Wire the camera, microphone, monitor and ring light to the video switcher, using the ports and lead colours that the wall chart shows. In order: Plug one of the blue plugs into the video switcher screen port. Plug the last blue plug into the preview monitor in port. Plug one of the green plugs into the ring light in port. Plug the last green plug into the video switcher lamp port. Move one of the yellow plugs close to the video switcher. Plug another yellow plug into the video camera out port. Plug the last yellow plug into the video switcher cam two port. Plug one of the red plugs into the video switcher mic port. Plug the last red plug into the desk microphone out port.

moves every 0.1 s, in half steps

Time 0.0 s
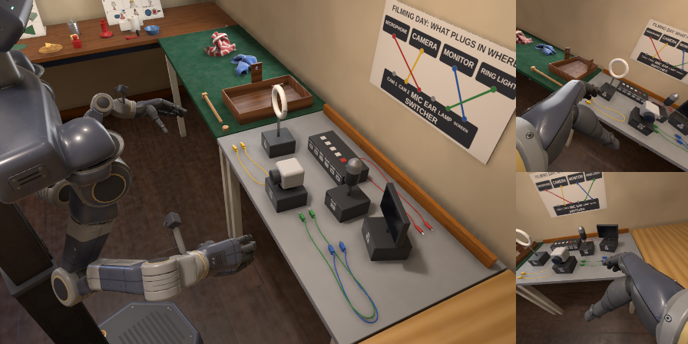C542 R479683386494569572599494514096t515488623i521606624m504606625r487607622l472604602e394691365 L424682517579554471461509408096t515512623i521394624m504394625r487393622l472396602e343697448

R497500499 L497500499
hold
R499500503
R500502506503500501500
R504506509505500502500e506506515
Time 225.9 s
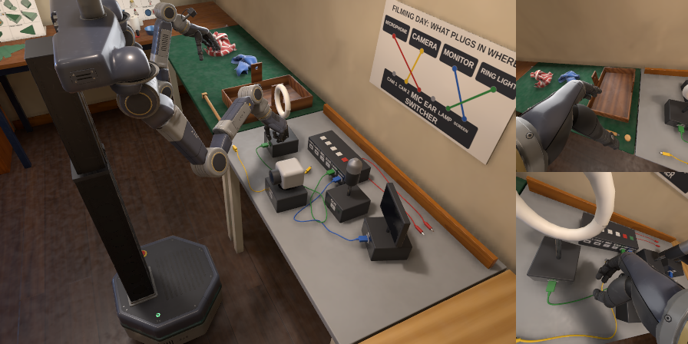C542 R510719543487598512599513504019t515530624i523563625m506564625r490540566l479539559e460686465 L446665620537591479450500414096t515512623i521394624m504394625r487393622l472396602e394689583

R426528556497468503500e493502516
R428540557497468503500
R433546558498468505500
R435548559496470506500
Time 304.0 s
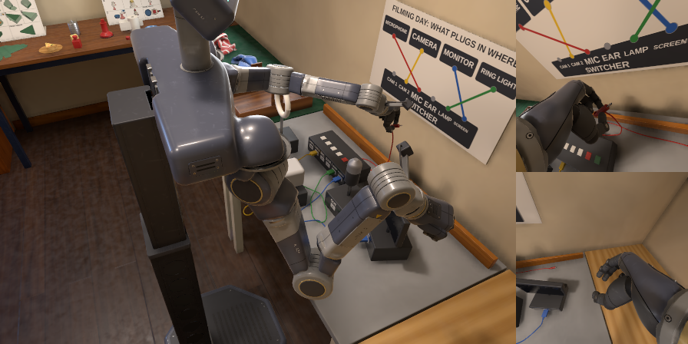C542 R593665388510590542597500477029t515525624i523569626m506569625r490540566l479539560e530689369 L614687511531595500448517416000t517465606i519444608m507455562r490457556l478458551e513647525

hold
hold
hold
L497488499e504488500
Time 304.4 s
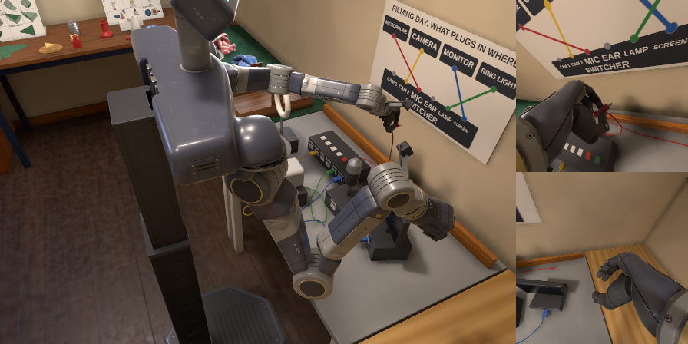C542 R593665388510590542597500477029t515525624i523569626m506569625r490540566l479539560e530689369 L614687512531595500448517416000t517465606i519444608m507455562r490457556l478458551e513647525

L496476495
L497458493
L497442488500502500500
L498424486
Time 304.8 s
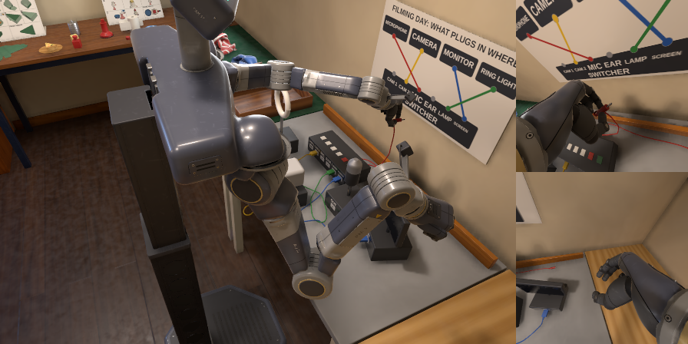C542 R593665388510590542597500477029t515525624i523569626m506569625r490540566l479539560e530689369 L614679510531595500448517417000t517465606i519444608m507455562r490457556l478458551e515643526

L500416483e516454498
L499410481498502501500
L499408481
L500408483500502500500
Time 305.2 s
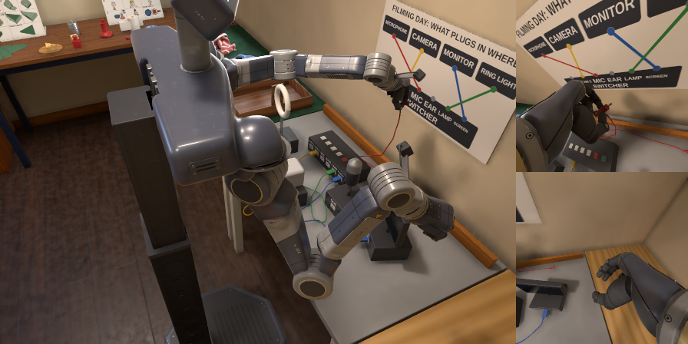C542 R593665388510590542597500477029t515525624i523569626m506569625r490540566l479539560e530689369 L615660506531595499447516417000t517465606i519444608m507455562r490457556l478458551e518633525

L498410484e514452488
L489416483t501490496e514452488
L481426484e510458492
L464442485498498501500e501472502
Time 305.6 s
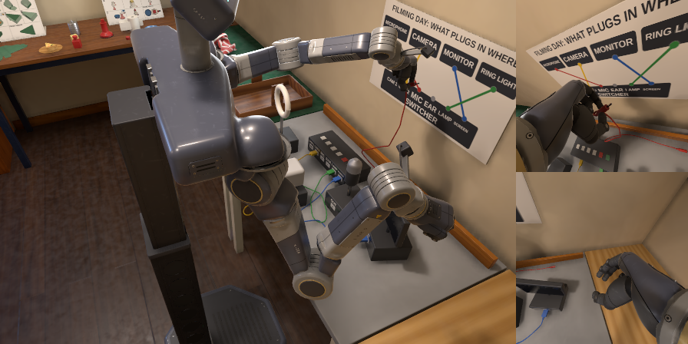C542 R593665388510590542597500477029t515525624i523569626m506569625r490540566l479539560e530689369 L613642502531595499446517417000t516465606i519444608m507455562r490457556l478458551e521623523

L448458484498496501500e493484509
L432474487498494501500e486492519
L422484489499492503500
L416488489499490503500
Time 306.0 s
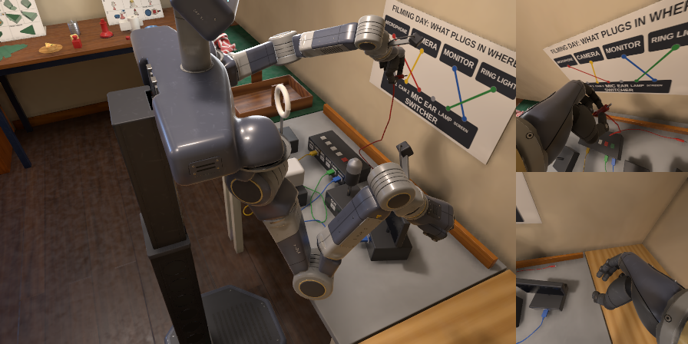C542 R593665388510590542597500477029t515525624i523569626m506569625r490540566l479539560e530689369 L600635499530595499450515415001t516465606i519444608m507455562r490457556l478458551e518621526

L415490487498490501500e479488524
L415492487498490501500e473466528
L417492488499492503500e473454524
L426492489499492503500e475454519
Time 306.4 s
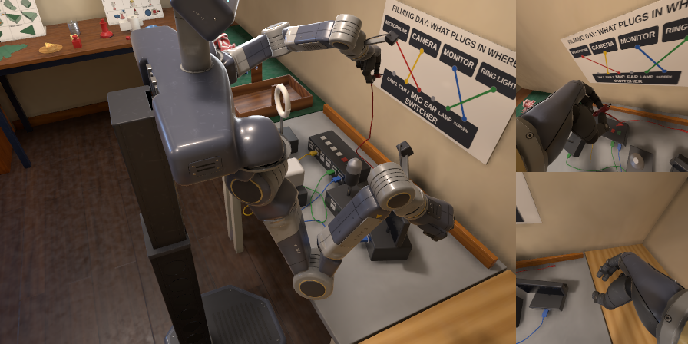C542 R593665388509590542597500477029t515525624i523569626m506569625r490540566l479539560e530689369 L582633496530595501456515412001t516465606i519444608m507455562r490457556l478458551e512615532

L440494490499494503500e474454517
L457496494499496503500e480462510
L471496497499496503500e487474505
hold
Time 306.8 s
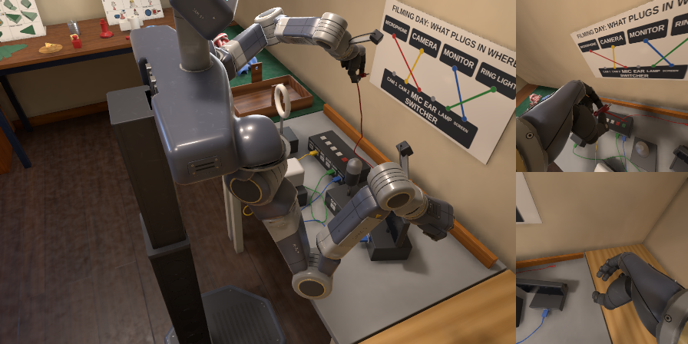C542 R593665388510590542597500477029t515525624i523569626m506569625r490540566l479539560e530689369 L572632495529596501459514410001t516465606i519444608m507455562r490457556l478458551e508607535

hold
hold
Lt500490496
hold
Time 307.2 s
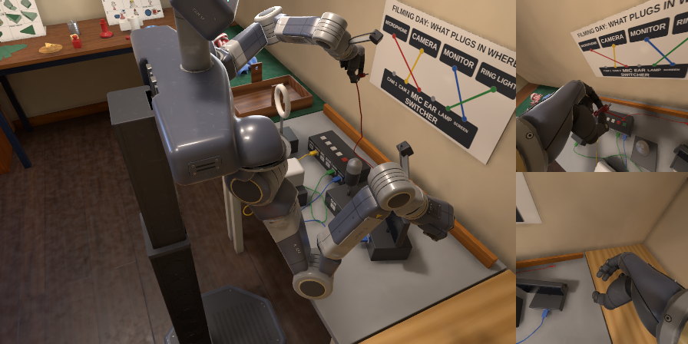C542 R593665388510590542597500477029t515525624i523569626m506569625r490540566l479539560e530689369 L572632495529596501459513410000t516465606i519444608m507455562r490457556l478458551e508607534

hold
L493506503
L490516506500498500500e490498508
L485532515500494500500e480490515
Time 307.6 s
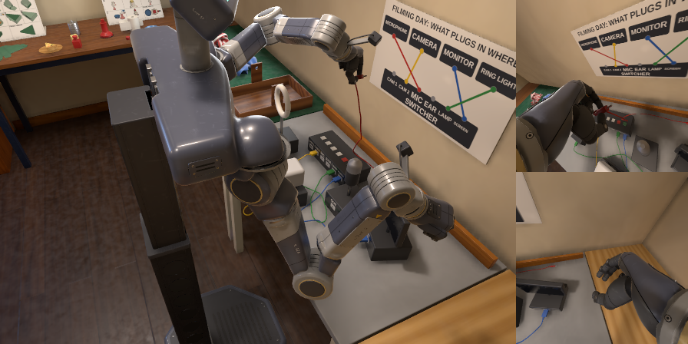C542 R593665388510590542597500477029t515525624i523569626m506569625r490540566l479539560e530689369 L571634495529596501460513410000t515465606i519444608m507455562r490457556l478458551e507607535

L475550523501492502500e471484518
L467566531502490504500e463476521
L463578537502488504500e461470520
L461586542500488504500e466486518
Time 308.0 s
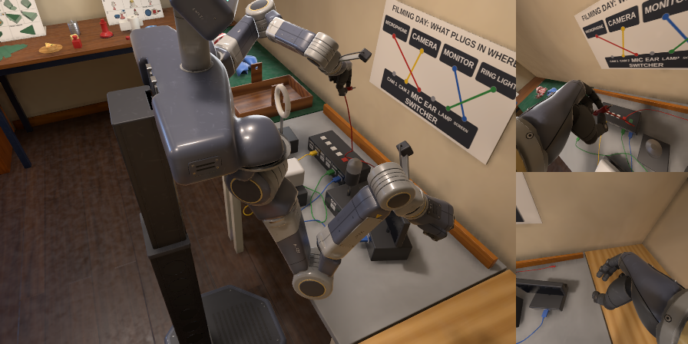C542 R593665388510590542597500477029t515525624i523569626m506569625r490540566l479539560e530689369 L565648502527596505466514407000t515465606i519444608m507455562r490457556l478458551e500602539

L461588542500488504500e474516521
L460588540502488504500e482536520
L462588539502486504500e486540519
L462588539502486504500e487542516
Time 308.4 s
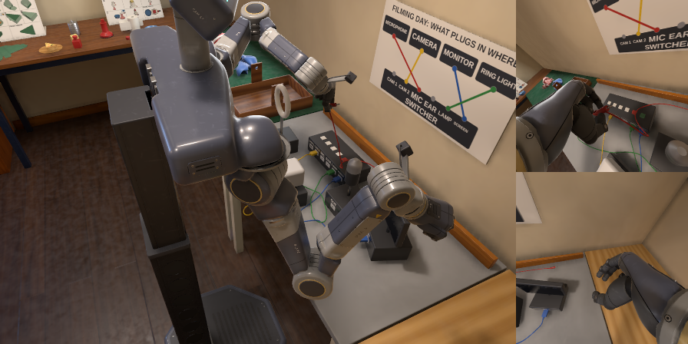C542 R593665388510590542597500477029t515525624i523569626m506569625r490540566l479539560e530689369 L557668511523597507475513404000t514465606i519444608m507455562r490457556l478458551e495608544

L464588538502486504500e487542516
L468586537500484506500e495542509
L471582535501482508500
L478582535503480507500
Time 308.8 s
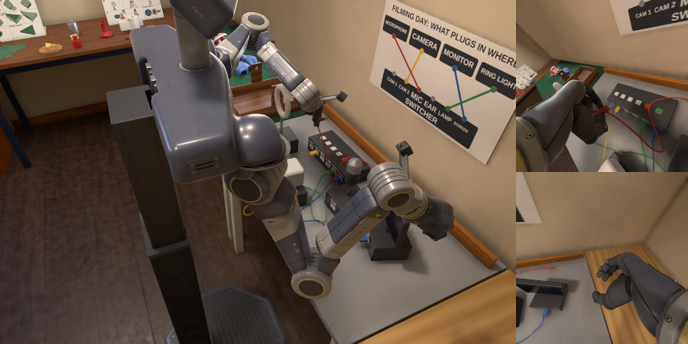C542 R593665388510590542597500477029t515525624i523569626m506569625r490540566l479539560e530689369 L550687520518598511486513402000t514465606i519444608m507455562r490457556l478458551e493617547

L483580533503476507500e516548491
L487578531504476509500
L489578531502476510500
L489578531502476510500
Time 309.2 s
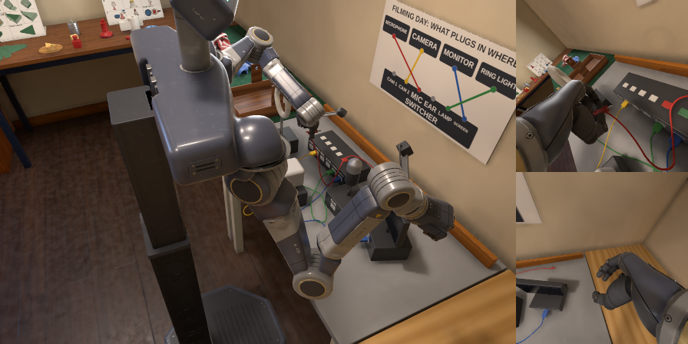C542 R593665388510590542597500477029t515525624i523569626m506569625r490540566l479539560e530689369 L547706528508598515503515401000t514465606i519444608m507455562r490457556l478458551e496629545

L487578531502476510500
L486572529501478508500
L488562524500480506500
L490546519500486506500
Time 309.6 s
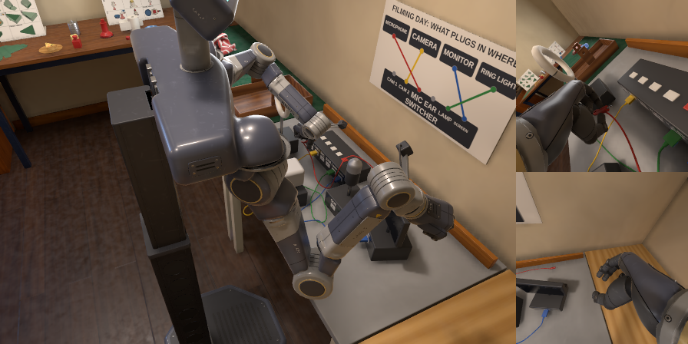C542 R593665388510590542597500477029t515525624i523569626m506569625r490540566l479539560e530689369 L544722534499599517519516403000t514465606i519444608m507455562r490457556l478458551e497640542

L495530513500490504500
L496516506
hold
hold
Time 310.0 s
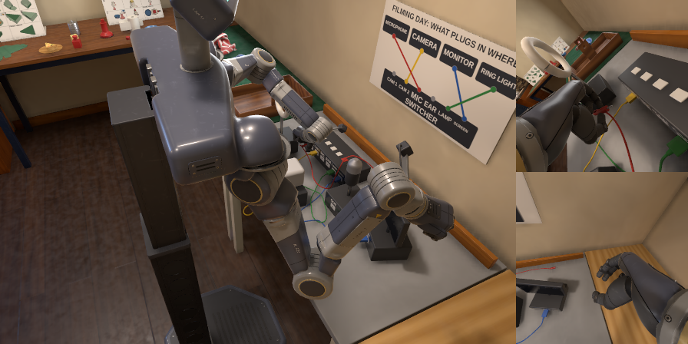C542 R593665388510590542597500477029t515525624i523569626m506569625r490540566l479539560e530689369 L544726536496599516523517404000t514465606i519444608m507455562r490457556l478458551e497643541

hold
R497504499 L497504499
R497518499e500518500 L497518499e506516498
R497534499e502536499 L498534501e506534498
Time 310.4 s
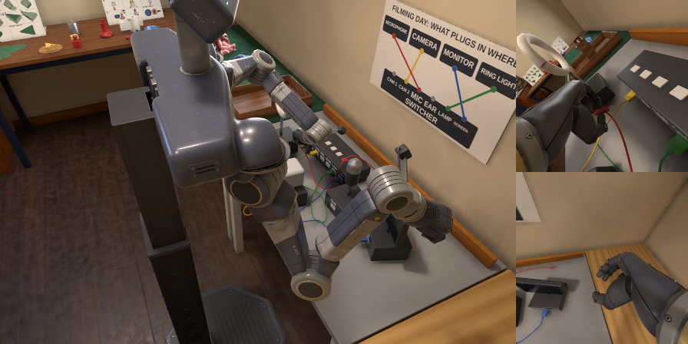C542 R593668388510590542597500477029t515525624i523569626m506569625r490540566l479539560e530690369 L543730536496599516523517404000t514465606i519444608m507455562r490457556l478458551e497645541

R498542501e503544501 L500542500t503490495e502544499
R500540500e503540501 L500540500e502544499
R497530499e504534498 L497530499e502534499
R497514499e504518498 L497514499e502518499
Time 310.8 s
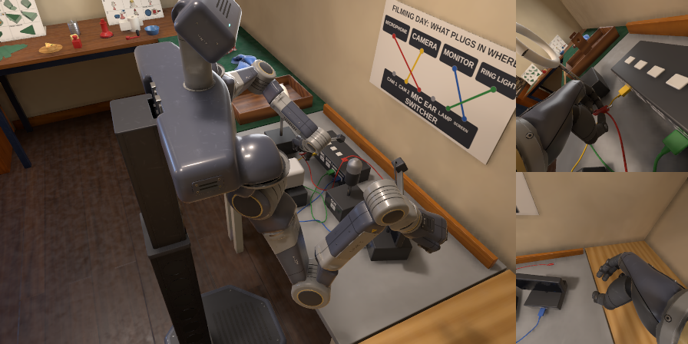C542 R593676388510590542597500477029t515525624i523569626m506569625r490540566l479539560e530699369 L544738536496599516523517404000t515465606i519445608m507455562r490457556l478458551e497653541

hold
hold
hold
hold
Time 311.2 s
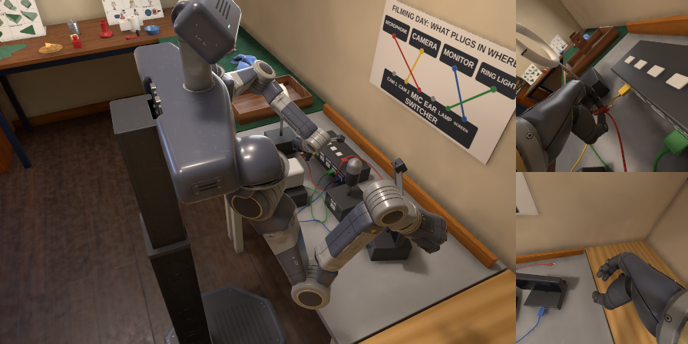C542 R593676388510590542597500477029t515525624i523569626m506569625r490540566l479539560e530700369 L544738536496599516523517404000t515465606i519445608m507455562r490457556l478458551e497654541

L500502500501494502500
L505506502501488502500
L512510504502482504500
L517514504501474508500
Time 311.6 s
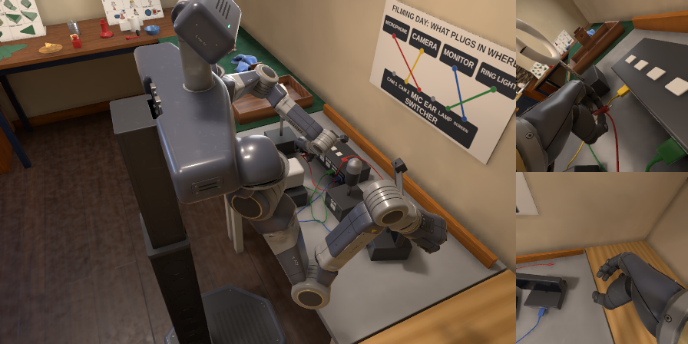C542 R593676388510590542597500477029t515525624i523569626m506569625r490540566l479539560e530700369 L546739537492598517533518407000t515465606i519445608m507455562r490457556l478458551e500656539

L519516505501470508500
L519518505499470509500
L519520503499474507500
L517522504500480504500
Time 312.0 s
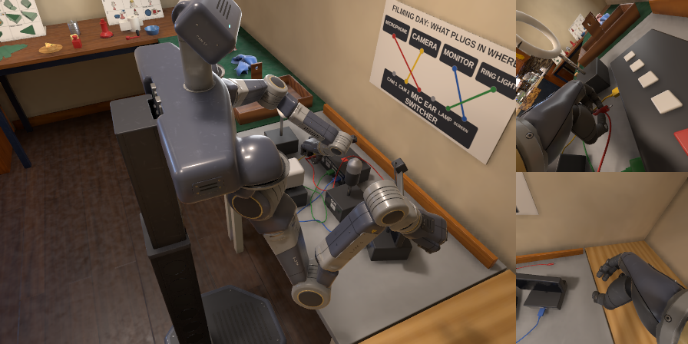C542 R593676388510590542597500477029t515525624i523569626m506569625r490540566l479539560e530700369 L550744538482598513551521416000t515465606i519445608m507455562r490457556l478458551e508662530

L510524504501488502500
L506522504
L505518502
L503512503500500500500
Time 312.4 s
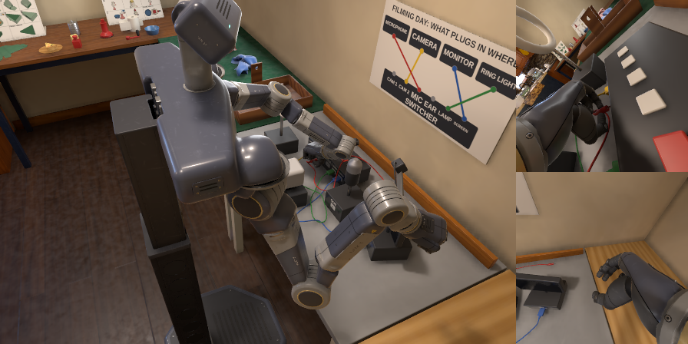C542 R593676388510590542597500477029t515525624i523569626m506569625r490540566l479539560e530700369 L552749538481597513553521418000t515465606i519445608m507455562r490457556l478458551e511665524

hold
hold
hold
hold
L502500504505502502500
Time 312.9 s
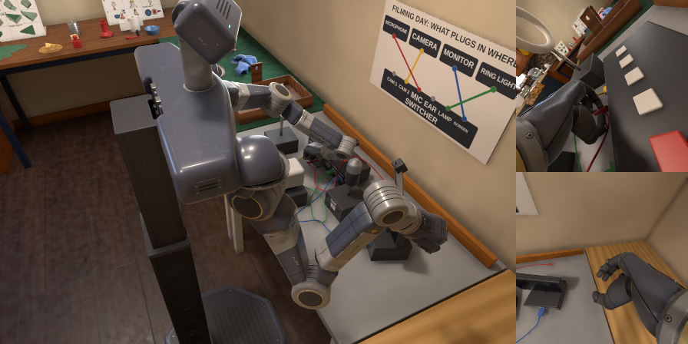C542 R593676388510590542597500477029t515525624i523569626m506569625r490540566l479539560e530700369 L552749538481597513553521418000t515465606i519445608m507455562r490457556l478458551e511665523

L505500507510506504500
L507502506512508504500
L507502506510506504500
L506500504507504501500
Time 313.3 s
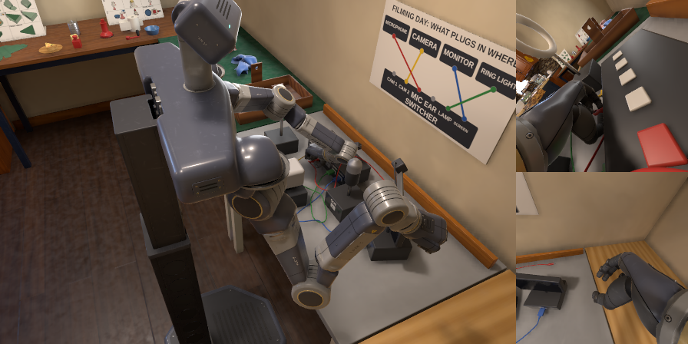C542 R593676388510590542597500477029t515525624i523569626m506569625r490540566l479539560e530700369 L554750540478595521549530418000t515465606i519445608m507455562r490457556l478458551e514667519

L504498505
L503498503
L505498502
hold
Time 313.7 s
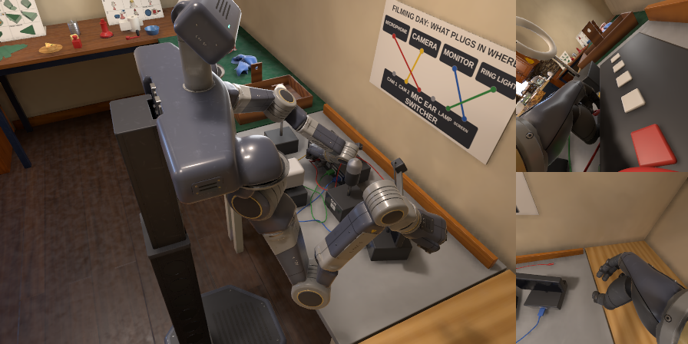C542 R593676388510590542597500477029t515525624i523569626m506569625r490540566l479539560e530700369 L555750541479595523549530418000t515465606i519445608m507455562r490457556l478458551e515667517

hold
hold
L503498503
L506498504
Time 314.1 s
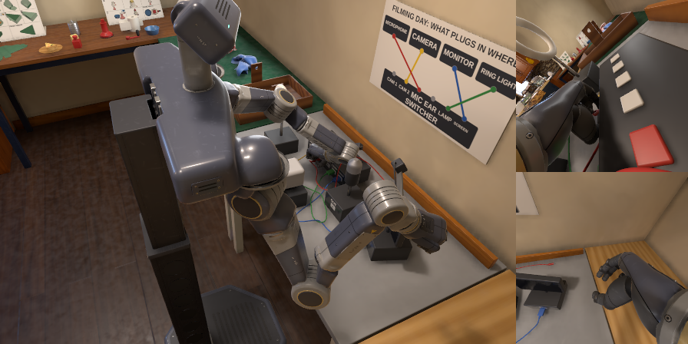C542 R593676388510590542597500477029t515525624i523569626m506569625r490540566l479539560e530700369 L555750541479595523549530418000t515465606i519445608m507455562r490457556l478458551e515667517

hold
hold
hold
L505496502502504495500e502490506
L504496500503506490500
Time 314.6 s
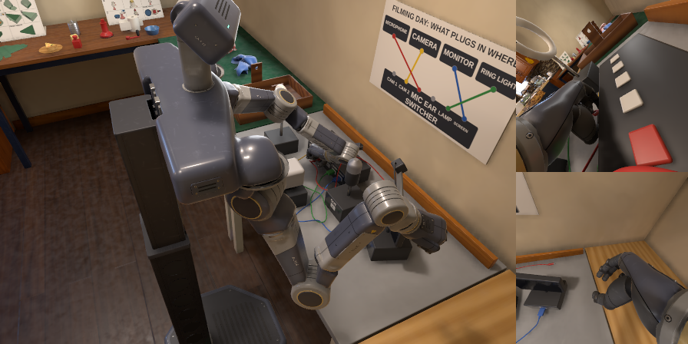C542 R593676388510590542597500477029t515525624i523569626m506569625r490540566l479539560e530700369 L555750541480595524548530418000t514465606i519444608m507455562r490457556l478458551e515666517

L502496499503508486500
L502494499504508483500
L501494497505510481500
L503494497504512479500
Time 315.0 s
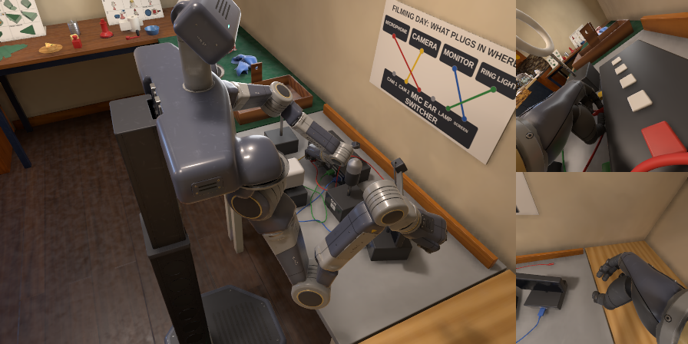C542 R593676388510590542597500477029t515525624i523569626m506569625r490540566l479539560e530700369 L556749541493596527546527416001t515465606i519444608m507455562r490457556l478458551e511665524

L501496497502510480500
L499496498503510481500
L499496498503510481500
L499496498504508483500
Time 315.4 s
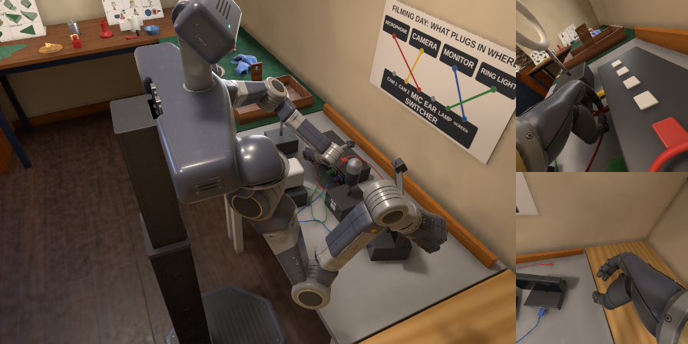C542 R593676388510590542597500477029t515525624i523569626m506569625r490540566l479539560e530700369 L557749541509595529544522413001t516465606i519445607m507455562r490457556l478458551e507664530

Lt501489494i502512493
L499498498501502497500
hold
hold
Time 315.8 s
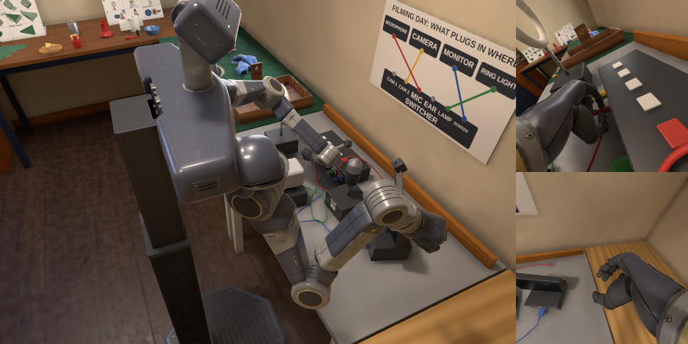C542 R593676388510590542597500477029t515525624i523569626m506569625r490540566l479539560e530700369 L556749541513594530543522412000t516465606i522445608m507455562r490457556l478458551e505664531

L502498499t502487493i500513492
L504498500t502486492i500514491e507494497
L508498503501500497500t502485492
L509498505503500497500t503485492i503515490
